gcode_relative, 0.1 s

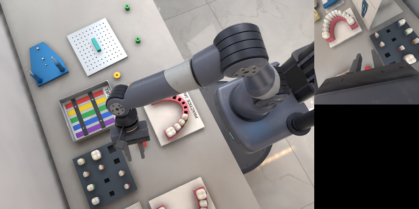R 538 23 970, 12 59 -80, 98 -21 -1, 32. Base. Camera 512 128 1868, -11 -25 -96, -91 41 0

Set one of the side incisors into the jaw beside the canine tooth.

G91 G1 X16.5 Y4.8 Z-4.0 A-0.1 B0.3 C2.9 S31.8
